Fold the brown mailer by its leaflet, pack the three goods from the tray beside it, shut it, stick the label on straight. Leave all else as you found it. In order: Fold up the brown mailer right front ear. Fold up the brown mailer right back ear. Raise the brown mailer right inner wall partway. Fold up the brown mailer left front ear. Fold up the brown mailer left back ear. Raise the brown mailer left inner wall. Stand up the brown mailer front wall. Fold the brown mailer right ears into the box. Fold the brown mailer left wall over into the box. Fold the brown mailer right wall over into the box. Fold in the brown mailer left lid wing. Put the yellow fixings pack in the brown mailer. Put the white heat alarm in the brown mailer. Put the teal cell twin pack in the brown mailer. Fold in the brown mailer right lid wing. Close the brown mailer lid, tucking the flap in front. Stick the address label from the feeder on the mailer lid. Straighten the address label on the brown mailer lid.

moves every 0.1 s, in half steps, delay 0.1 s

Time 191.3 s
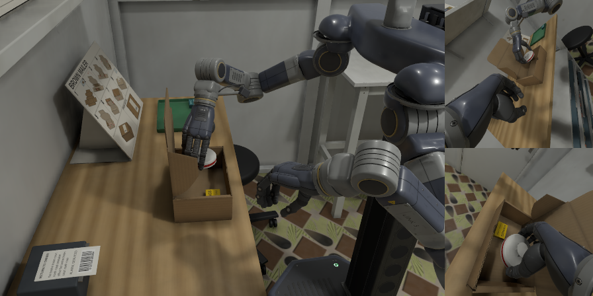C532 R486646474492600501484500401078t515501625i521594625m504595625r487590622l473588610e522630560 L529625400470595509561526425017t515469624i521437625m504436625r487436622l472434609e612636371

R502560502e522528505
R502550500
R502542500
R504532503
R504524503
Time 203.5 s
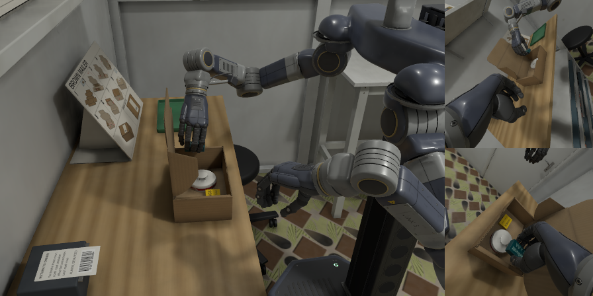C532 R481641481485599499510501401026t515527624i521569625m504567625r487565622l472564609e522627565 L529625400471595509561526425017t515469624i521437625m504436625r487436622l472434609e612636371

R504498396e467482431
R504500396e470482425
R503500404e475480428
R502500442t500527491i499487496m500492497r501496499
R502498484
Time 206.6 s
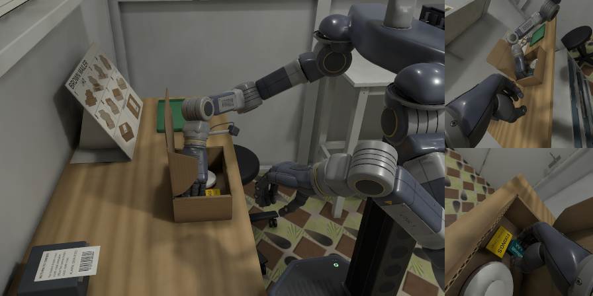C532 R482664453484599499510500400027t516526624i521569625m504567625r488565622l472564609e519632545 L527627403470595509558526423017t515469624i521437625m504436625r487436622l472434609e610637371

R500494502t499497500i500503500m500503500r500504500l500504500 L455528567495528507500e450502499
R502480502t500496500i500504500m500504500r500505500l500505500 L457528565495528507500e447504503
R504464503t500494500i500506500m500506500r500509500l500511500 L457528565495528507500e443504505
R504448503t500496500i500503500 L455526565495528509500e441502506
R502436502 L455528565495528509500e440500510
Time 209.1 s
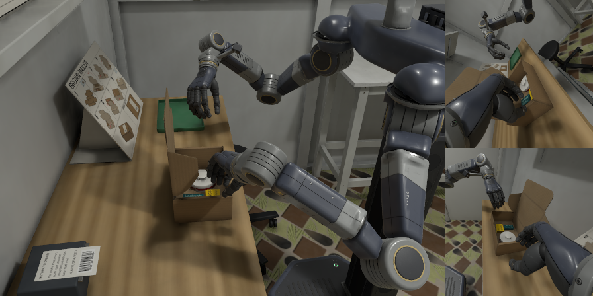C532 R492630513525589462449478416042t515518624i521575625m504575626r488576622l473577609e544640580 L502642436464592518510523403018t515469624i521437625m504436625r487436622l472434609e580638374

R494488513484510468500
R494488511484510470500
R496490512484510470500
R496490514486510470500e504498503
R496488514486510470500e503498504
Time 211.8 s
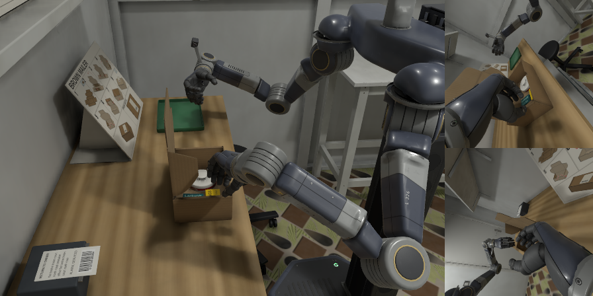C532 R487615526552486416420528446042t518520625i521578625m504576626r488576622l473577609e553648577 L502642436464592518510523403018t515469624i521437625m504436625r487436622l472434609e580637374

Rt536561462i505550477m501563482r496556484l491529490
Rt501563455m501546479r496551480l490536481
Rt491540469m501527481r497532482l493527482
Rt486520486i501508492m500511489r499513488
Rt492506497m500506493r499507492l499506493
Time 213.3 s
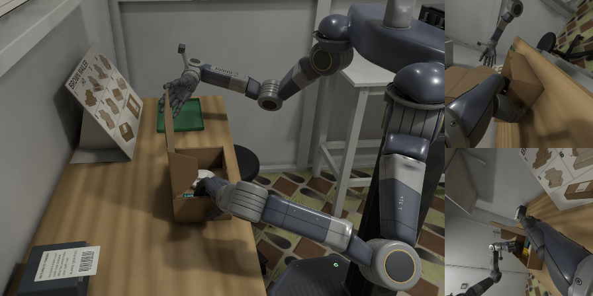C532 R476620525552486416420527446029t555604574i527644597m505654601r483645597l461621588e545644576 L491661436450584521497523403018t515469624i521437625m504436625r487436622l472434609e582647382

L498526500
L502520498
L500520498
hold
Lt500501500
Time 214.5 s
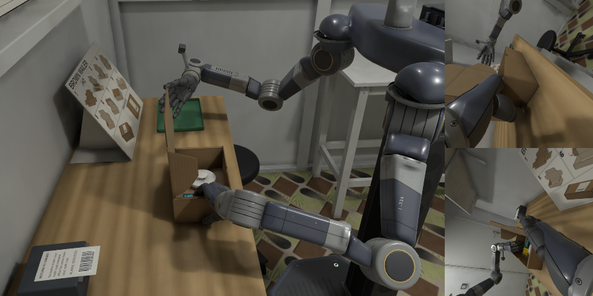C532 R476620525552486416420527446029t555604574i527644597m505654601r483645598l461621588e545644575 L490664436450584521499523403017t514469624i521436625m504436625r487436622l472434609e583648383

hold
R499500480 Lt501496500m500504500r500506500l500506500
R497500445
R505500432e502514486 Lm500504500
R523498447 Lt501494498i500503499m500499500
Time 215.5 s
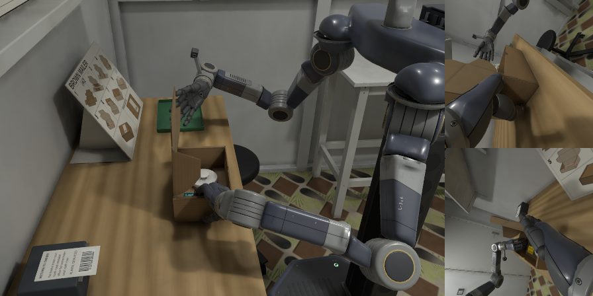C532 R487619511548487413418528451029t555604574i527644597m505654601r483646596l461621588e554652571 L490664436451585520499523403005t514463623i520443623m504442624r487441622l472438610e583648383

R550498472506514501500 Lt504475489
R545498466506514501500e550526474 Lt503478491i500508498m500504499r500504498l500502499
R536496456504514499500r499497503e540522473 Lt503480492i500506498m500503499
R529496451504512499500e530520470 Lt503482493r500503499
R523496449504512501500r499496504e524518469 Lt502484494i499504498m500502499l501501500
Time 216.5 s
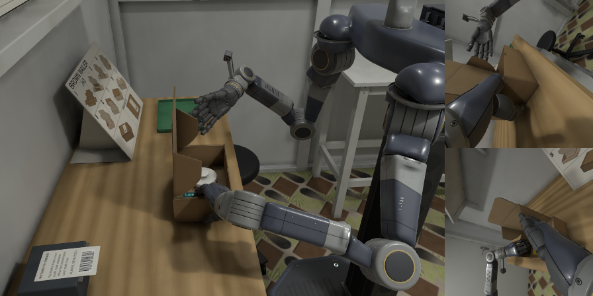C532 R500618488524495403408530476031t555604574i527644597m505656599r482643600l461621588e572664557 L490664435451584521498523403006t514463624i520443624m504442624r487442622l473439609e582648383

R468500455502504500500m498496505r500502498 Lt502482493i500505498
R463500461502506500500r500501499 Li500506498m500503499r501503499
R456502468502508500500 Lt502483494i500505498l500501500
R465504477m501497502 Lt502484494m500502499
R483502492500502500500m501497502 Lt502485495i500504499
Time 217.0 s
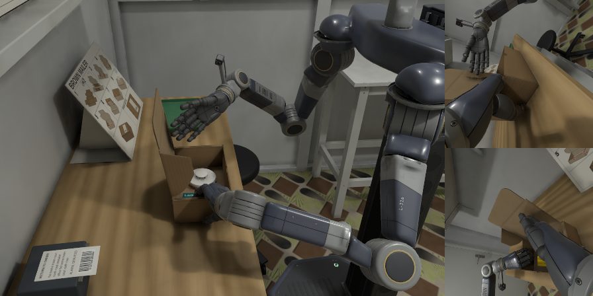C532 R491618478518498402406530483029t555604574i527644597m503652604r482645598l461621588e562661559 L490664435451584521499523403006t514463624i520443624m504443624r488442622l473439609e583648383

Rm502499500 Lr500502499
Rm502503496 Lt502486495i500503499
Rm502505495 Lm500501500
Rm502505495 L500518502t502487496
Rm502505496
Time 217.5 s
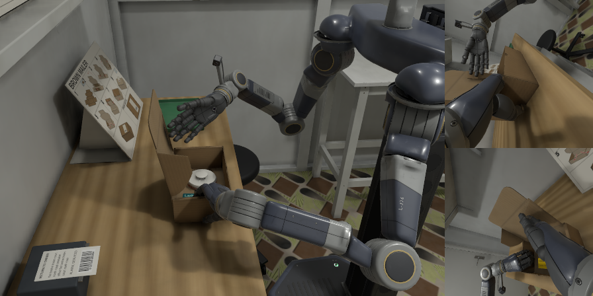C532 R489618477517498401406531483028t555604574i527644597m504650605r482645598l461621588e561661560 L490664435450585520499523403006t514464624i521443624m504442624r488442622l473439609e583648383

R498500500m502504496
hold
R504500503500500500500 Lt502487496i500502500
R529500522498496500500m501503496
R557498544498490500500m500503496e553516493
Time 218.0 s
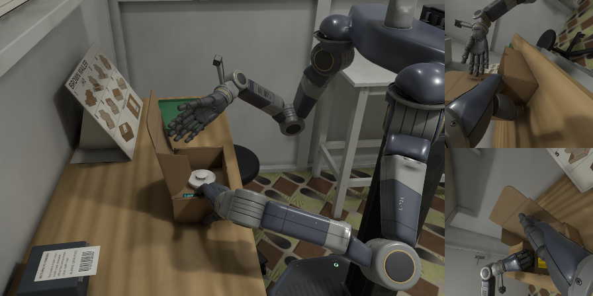C532 R490618477517497402406531483029t555604574i527644597m505653603r482645598l461621588e561661560 L490664435450585520499522403007t515464624i521443624m504443624r488442622l473439609e583648383

R556500562496486499500e551512495 Lt502488496i500502499
R541502572496484499500 Lt501489497i500501499
R514502577496484501500m500500501 Lt501490497m500500499r500501499
R490500573497486504500m499499502
R487496549504488515500m499498503 Lt502489497
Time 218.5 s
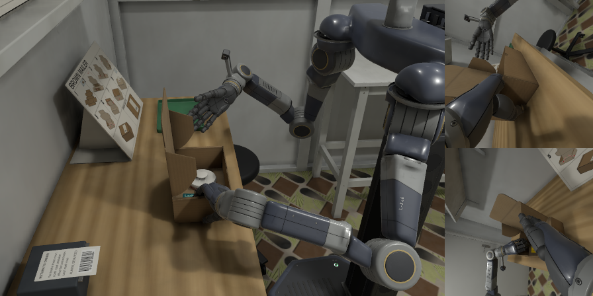C532 R500618496529494404409530471031t555604574i527644597m505656599r482645598l461621588e571663559 L490664435450585520499522403007t514464624i521443624m504442624r488442621l473439609e583648383

R493492519512492528500m499498501 Lt502487495i500503499m500501500
R496492503516494532500m500499501 Lt502485495i500504499m500502500
R496494501516496532500
R496494503514496532500 Lt502484495
R496492503514496532500e483486522 Lt502485495
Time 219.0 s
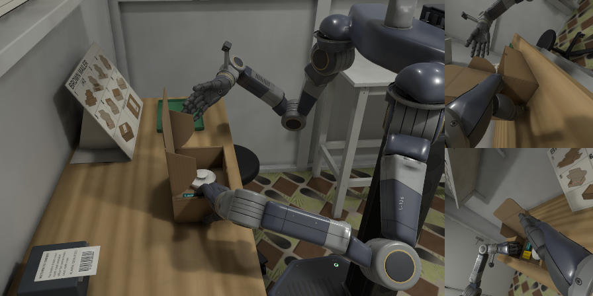C532 R498617501534514407406508467030t555604574i527644597m504654602r482645598l461621588e566659566 L490664435450585520499522403006t515464624i521443624m504442624r487442621l473439609e583648383

R496492503514496532500e483484522 Lt502486495
R496492503514496532500 Lt502487496i500503499
R496492501514496530500 Lt502488496i500502499m500501500
R496492499516496530500 Lr500501500
R496492499516496532500 Lt502489496
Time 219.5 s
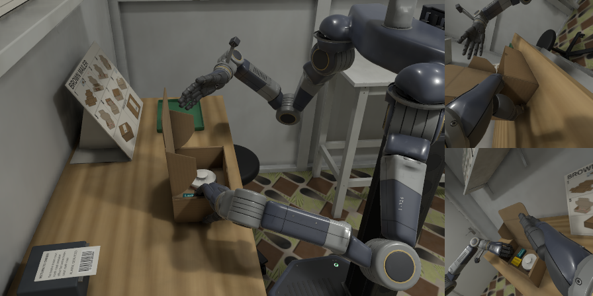C532 R496616503530537412409484463029t555604574i527644597m504654602r482645597l461621588e561656571 L490664435450585520499522403006t515464624i521443624m504442624r487442621l473439609e583648383

R498492500514496532500
R499490496516498528500
R495486491519502525500 Lt502487496r500502499
R494478481522508519500 Lt502486495i500503499m500501499
R496470469526516514500 Lt502485495
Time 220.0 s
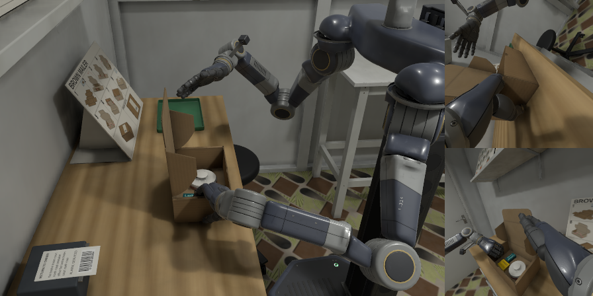C532 R495614502518558420416467458029t555604574i527644597m504654602r482645597l461621588e556652574 L490664435450585520499522403007t515464624i521443624m504442625r487442621l473439609e583648383

R497466461527520512500
R497466459527520512500 Li499504499m500502499
R497468459527520512500e436424524 Lt502484495
R497468459527520512500
R495470459527520512500
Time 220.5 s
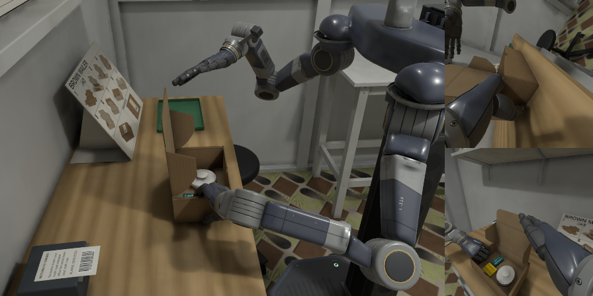C532 R493605492496578437412467465029t555604574i527644597m504654602r482645597l461621588e541636581 L490664435451585520499522403006t514464624i520443624m504442624r487442621l473439609e583648383

R494474457527520512500 Lt502485495
R494482455527522510500 Lt502487496i500503499m500501500
R490490450527522508500 Li500502499
R487498446525522507500 Lt502488496
R485504446525524507500 Lt502489496
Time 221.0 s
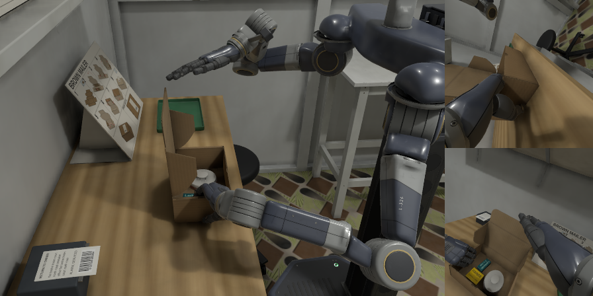C532 R490601480478590462409467474029t555604574i527644597m504654602r482645597l461621588e520610573 L490664435451585520499522403006t514464624i520443624m504442624r487442621l473439609e583648383

R485510446526524505500e455420415
R483512443526524505500
R483512443526524505500 Lt502487496
R485512446524522505500 Lt502486495i500503499
R490506466516514504500 Lt502485495
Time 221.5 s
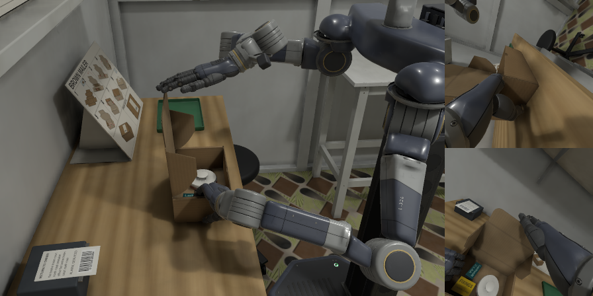C532 R485604466467594491407467488029t555604574i527644597m504654602r482645597l461621588e509591548 L490664435451585520499523403006t514464624i520443624m504442624r487442621l473439609e583648383

hold
Li500504499
hold
hold
hold
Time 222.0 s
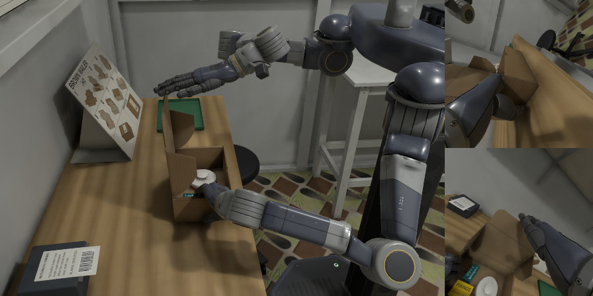C532 R484604463466594497407466490029t555604574i527644597m504654602r482645598l461621588e508587540 L490664435451585520499522403006t514464624i521443624m504442624r487442621l473439609e583648383

R500502500 Lt502487496i500503499
R502504502
hold
R500500500
Lt502488496i500502499
Lt502489496
R486508498
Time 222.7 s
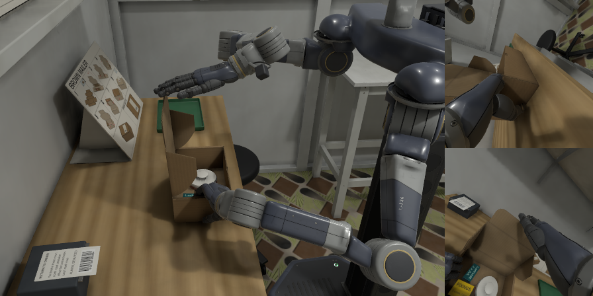C532 R484605463466594497407466490029t555604574i527644597m504654602r482645597l461621588e508588541 L490664435451585520499523403006t514464624i521443624m504442624r487442621l473439609e583648383

R462522497500502500500 Lt502488496
R460526499 Lt502487496i500503499
R484520500e501504508 Lt502485495i500504499
R500516500e499502504 Lm500502499
R506512501 Le507506509
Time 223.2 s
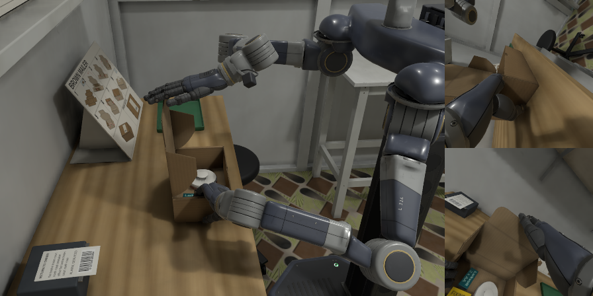C532 R478609463466594497406466491029t555604574i527644597m504654602r482645598l461621588e508590542 L490664435451585520499523403006t514464624i521443624m504442624r487442621l473439609e583648383

R516514502499500504500 Lt502486495
R532516502499500510500e500504502 Li500503499
R544516502498500512500l499501499 Lt502487496
R550518505498500512500l499501499 Lm500501500
R544520504498500514500l499500499
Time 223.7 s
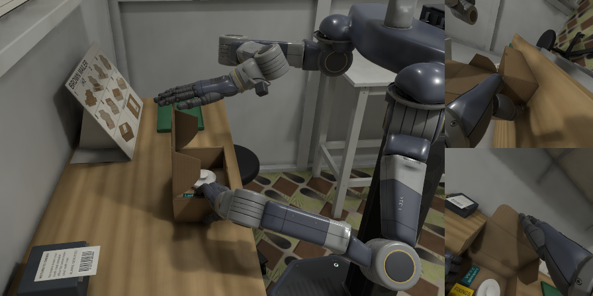C532 R484612463459591496409459491029t555604574i527644597m504654602r482645597l460624584e508591541 L490664435451585520499522403006t514464624i521443624m504442624r487442621l473439609e583648383

R532524502498500518500i500501499l500499500
R516526500497500520500 Lt502488496i499502499
R502530500497502522500i500501499l500498501e499506494 Le507510509
R490536499497500522500i500499501l500498501
R482540498498500518500l499498501
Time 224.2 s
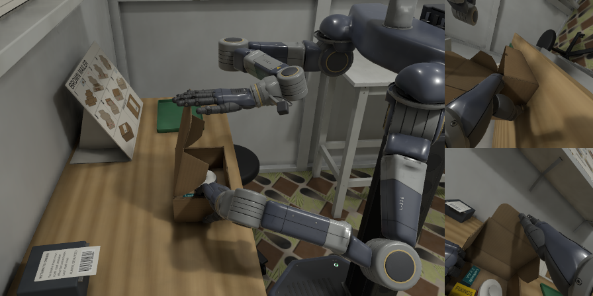C532 R490617464441581495419441493031t555604574i527646594m504654602r482645597l460625582e507593539 L490664435451585520499522403006t514464624i520443624m504442625r487442621l473439609e582647383

R476548499498500514500i500498502l499498501
R470558498499498510500i500497503l499498501
R466566498497498504500i500496505r500497504l499498501e501522510
R464558497496500503500i500496504r501497504l499498500
R470548498497500504500i500496504m500499501r501497503
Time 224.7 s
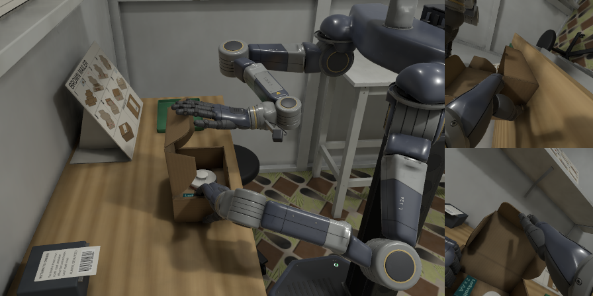C532 R484627463427568494432427493030t555604574i527645595m504654601r482646596l459626581e507597538 L490664435451585520499522403006t514464624i520443624m504442625r487442621l473439609e582648383

R472544498497498506500r501498502l500499499
R470544498497500506500i500496504l501496503
R468542498r500499501l501498503e502516502
R474532499l501498503e502508500
R488518500i500497503r499500500l501499503
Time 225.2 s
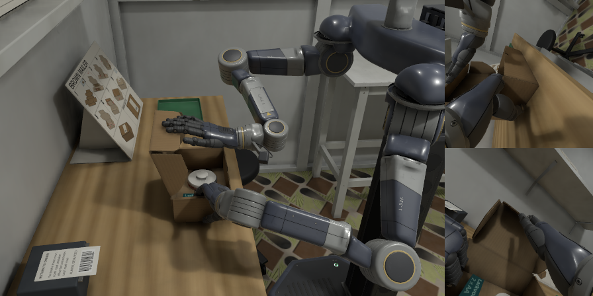C532 R476638462423563493437423495028t555604574i527642598m504653602r483644598l459624581e508603538 L490664435451585520499522403006t514464624i520443624m504442625r487442621l473439609e582648383

R496510501i500497503
Rl500499502
Ri500498503l500499502
hold
Ri500497504l500499502
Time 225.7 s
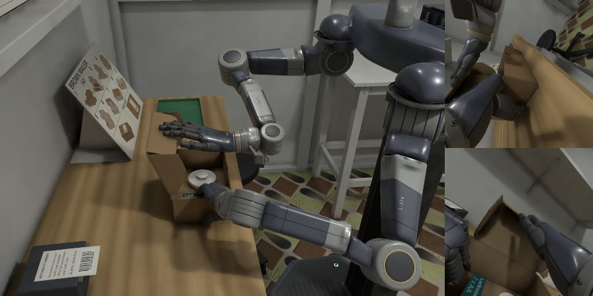C532 R475640462423563493437423495029t555604574i527642597m504653602r482645597l460623584e508603538 L490664435451585520499522403006t514464624i520443624m504442625r487442621l473439609e583647383

R508490503501500496500i500498503 Lt501494499i500501500m500501500r500501500
R530468504501500492500i500499502 L500514502t499500500i500501500m500501500r500501500l500500501
R546450506502500488500r500501500l500498502 L500512502t500501500i500498500m500498500r500498500l500498500
R552442507502500486500e496468501 L498510500t500502500i500497500m500497500r500497500
R548432504500500484500i500501499 L498508500499504504500t500503500i500495500m500495500r500495500l500495499
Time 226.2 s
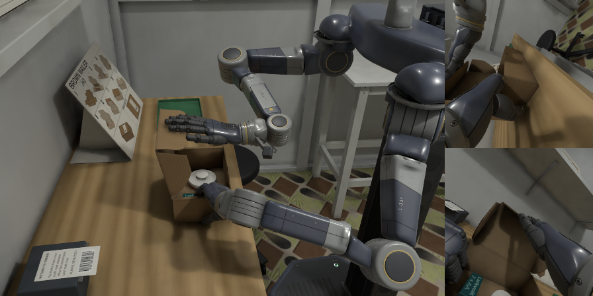C532 R481634463426567493433426494028t555604574i527642599m504653602r482645598l460623585e508601538 L490664436451585520499522403008t514466624i520442624m504442625r487441622l473438610e583647383

R540420503500500482500i500502497l500499501 L498506502t500509499i500491500m500491500r500491500l500492500
R518412502502500482500i500502497l500501499e499462504 L500496500t501512500i500486501m500490501r500491500l500491500
R490408501502500484500i500502497e500454512 L504478501t501509500i501485501m500492500r500492500l500493500e505498505
R468406500502500486500i500502497e504454517 L514462502501502496500i501494501m500496500e494488487
R460404501502500488500e504456517 L531450506500504488500t500501500i500502500e487476474
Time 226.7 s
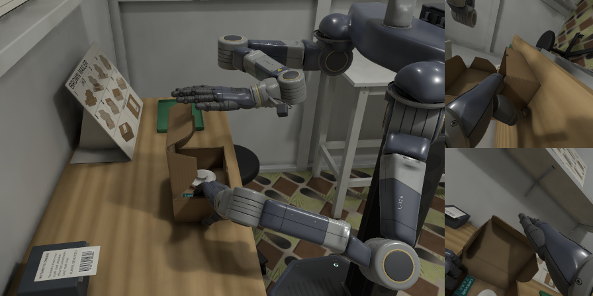C532 R488612464438578494422437493028t555604574i527642599m504653602r482645598l460622586e507590539 L490662435450584521497522403033t515477624i521427625m504430625r487430622l473428609e582647383

R470422500499500492500e505466511 L540440503500500484500e492472473
R488464500 L540434501500492482500e493470475
L538432491500484482500i500501500e497470473
L532434474502478484500e508470473
L527442451506474485500e520474474
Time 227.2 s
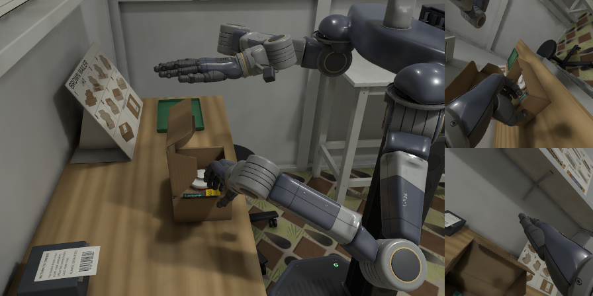C532 R481597463443582494418443492028t555604574i526641600m504653602r482645598l460622585e508583542 L500646435462591519506523403034t515478624i521429625m504429625r487428622l473427609e581639376

L524450428508472483500
L521456416508470483500
L521460414506468483500
L517470436506476487500e527478481
L508484471503490494500e511486489
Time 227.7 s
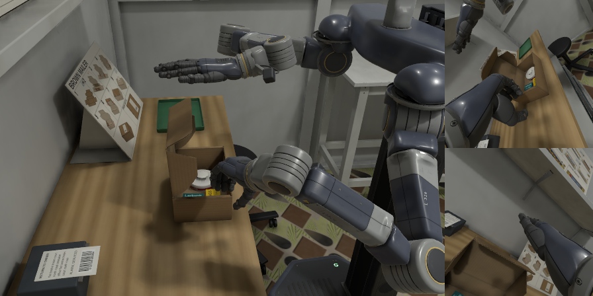C532 R481597463443582494418443492028t555604574i526641600m504653602r482645598l460622585e508583542 L507632415472595516536526410034t515478624i521429625m504429625r487428622l473427609e589633369

L503496496
hold
R501498504
hold
hold
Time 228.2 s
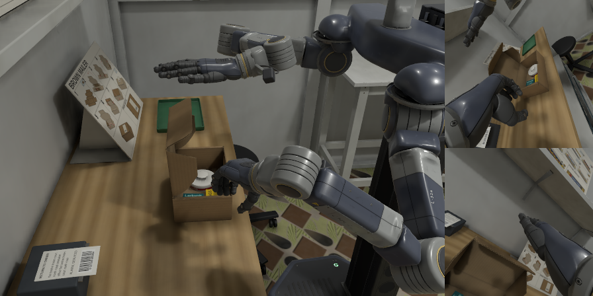C532 R481597463443582494418443492028t555604574i526641600m504653602r482645598l460622585e508583542 L508630411474595516541526412034t515478624i521429625m504429625r487428622l473427609e590632368

R503498504
L501500504
R503498504
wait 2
Ri500501499r500501499
Rt507495503i499497503m500499501
Rt522473517i498487512m500491509r501497503l501500501
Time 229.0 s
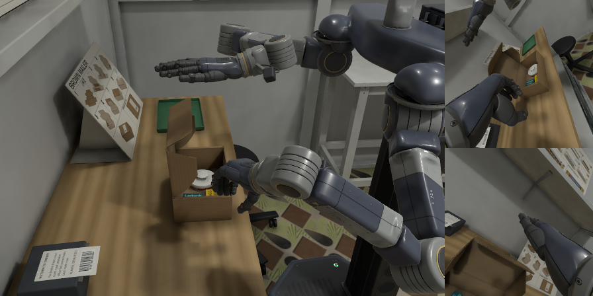C532 R482596464443582494418443492028t555604574i526641600m504653602r482645597l460622585e508583542 L508630411474595516541526412034t515478624i521429625m504429625r487428622l473427609e590632368

Rt518444535i496479517m500477517r503486513l503496505
Rt489418545i496471519m500464519r504477518l507489512
Rt443410534i497480512m500467513r504470518l509487512
Rt444437515i498485507m500478506r502483510l508487511
Rt466469501m500489502r502485506
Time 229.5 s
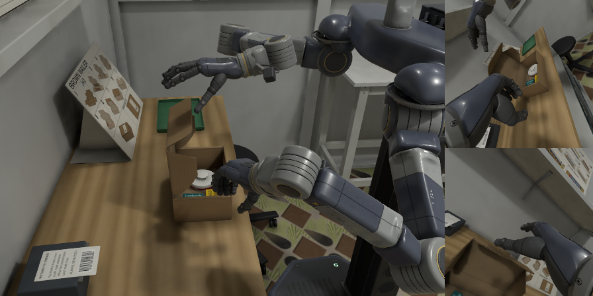C532 R481597464443582494418443492078t555522623i522612621m504617623r486622615l467614595e508583542 L508630411474595516541526412034t515478624i521429625m504429625r487428622l473427609e590632368

Rt489487497l502496503
Rt494495498
Rt495497499
hold
hold
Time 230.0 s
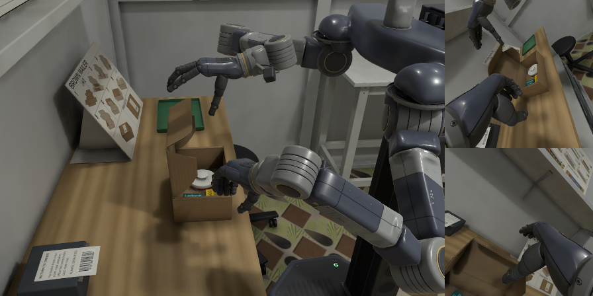C532 R482597464443582494418443492096t517488623i521606624m504607625r488608621l471605602e508583542 L508630411474595516541526412034t515478624i521429625m504429625r487428622l473427609e590632368

hold
R488536502t500502501i500498501m500498500r500497500l500499501
R474570501
R474578501e498542512
R482572502e499534506
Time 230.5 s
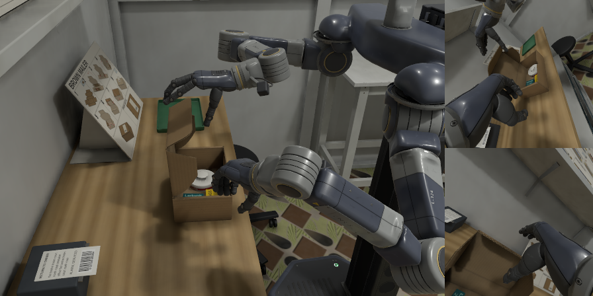C532 R478607463443582495418443492096t515489624i521604625m504605625r488605621l472603603e508588543 L508630411474595516541526412034t515478624i521429625m504429625r487428622l473427609e590632368

R490566501e501530504
R500560502
R522534503501500496500
R544506506501500492500
R556500505502500486500
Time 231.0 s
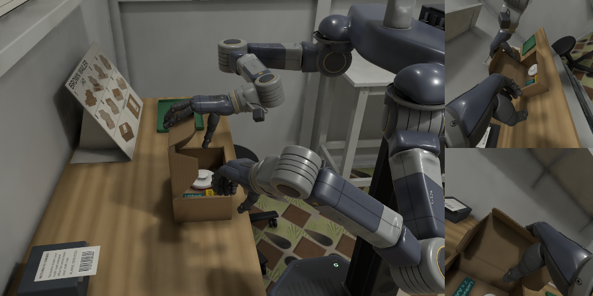C532 R478621463445583495417444492096t515490624i521604625m504605625r488604621l472603603e508596544 L508630411474595516541526412034t515478624i521429625m504429625r487428622l473427609e590632368

R556502505503500478500e497500490
R552506507501500474500
R550514507502500472500
R546522506504500468500e499502492
R542526506504500466500i501497501e498490500
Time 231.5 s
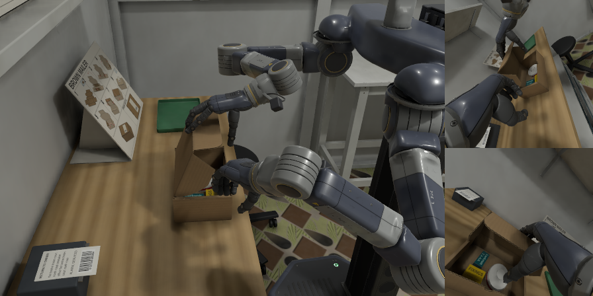C532 R493623465464593496407464491096t515490624i521606624m504605625r488605621l472603603e508598541 L508630411474595516541526412034t515478624i521429625m504429625r487428622l473427609e590632368

R534526504502500466500i501496501e499486506
R522522503502500466500m499499500e501482508 Le498498500
R508508503502500466500i500497501e501476510
R498494502502500466500e502470512 Le500498500
R496488503502500466500e503470510
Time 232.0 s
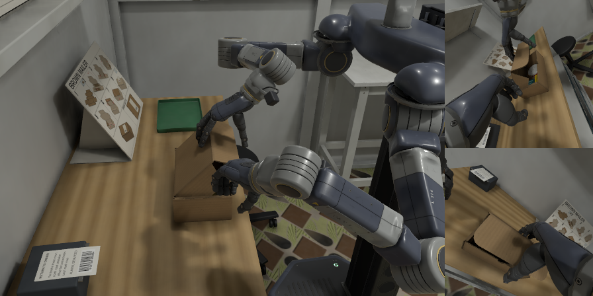C532 R500628465495600499401495491096t515490624i522604625m504605625r488605621l472603603e508593542 L508630411474595516541526412034t515478624i521429625m504429625r487428622l473427609e590632368

R494488503502500468500e503472508
R496492501501500480500e502484502
Ri499499500e500496498
hold
hold
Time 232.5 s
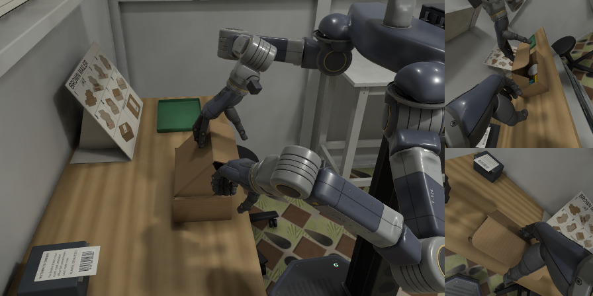C532 R500626465513599501401513491096t515490624i521603625m503604625r488605621l472603603e508587544 L508630411474595516541526412034t515478624i521429625m504429625r487428622l473427609e591631368

R502502502500500502500t500507501i500497501m501499500r500495500l500499501
R500504502t500515501r500488500l501493504
R498508502499500504500r500488500l501492504
R500512502499500508500t499510499i500499500r500488500l501490504
R502516502499500510500t499510499r500502500l500491503
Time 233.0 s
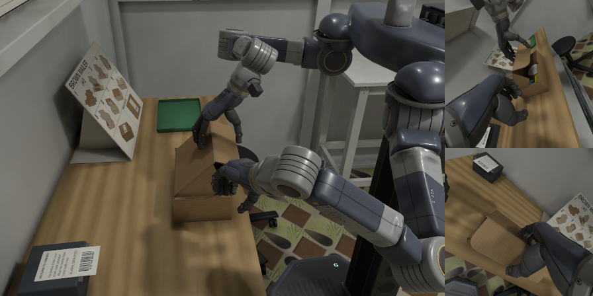C532 R499627465510600501401510491084t516504625i521601625m504604625r488594621l472596606e508587544 L508631411474595516541526412034t515478624i521429625m504429625r487428622l473427609e591631368

R502518502498500512500t500513500l500491502
R502518502498500512500i500493501m500495500r500502500l500504499
R500516502499502510500m500494500
R500514502498502512500t500505500i500493501m500494501l500505499
R500514502500500516500t500505499i500495500r500498500
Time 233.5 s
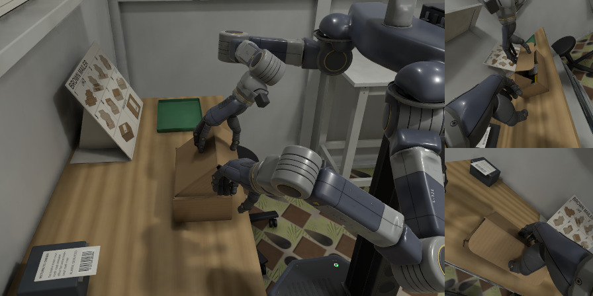C532 R498631465499600499400499491068t515515625i521597626m504599625r488594621l472595607e508589544 L508630411474595516541526412034t515478624i521429625m504429625r487428622l473427609e591631368

R500512502499500520500i500497500m500498500e501492496
R499512504497500520500t500505499r500498500l500499500
R499512504497500522500t500505499i500498500m500498499l500498501
R497510504499500526500t500505500r500498500
R500508502499500526500i500497500m500498500
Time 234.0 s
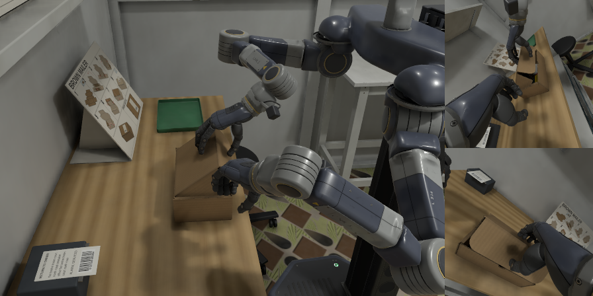C532 R498634465479598498403479491061t515519624i521593626m504595625r488592621l472593608e508588543 L508630411474595516541526412034t515478624i521429625m504429625r487428622l473427609e590632367

R500508502497500524500t500504500i500497500m500498500r500498500l500498501
R500508502497500524500i500496500
R498506502499502524500t500503500m500498500r500498500l500498501e499496476
R498506502499502524500t500503500i500497500m500498500l500498501
R500504502497500524500i500497500m500497500l500498500
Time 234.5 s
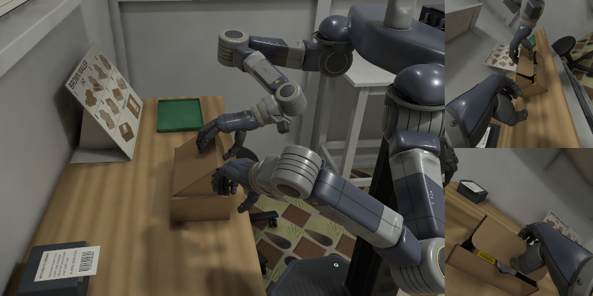C532 R496636465457590496410457492053t515523624i521589626m504593625r488589621l472590609e508588538 L508630411474595516541526412034t515478624i521429625m504429625r487428622l473427609e590632368

R500502502498500514500t500502500i500497500r499499500l500498500
Rt500503500i500497500m500498500l500499500
R499500504500500502500i500497500m500498500r500498500l500501499
Rt501503499l499501499 L502498502
R500500502t500503499i500497500m500498500l499502499
